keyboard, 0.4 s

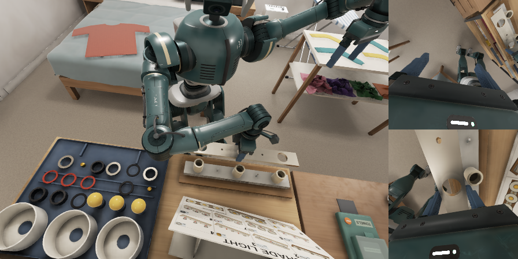R 216 621 351, -2 100 -2, -10 -2 -99, 58. L 531 335 562, 0 100 0, -89 0 -46, 110. Base. Camera 736, 5 81 58, 100 -7 0

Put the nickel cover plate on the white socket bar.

R> a8 f13 s49 e1 x10
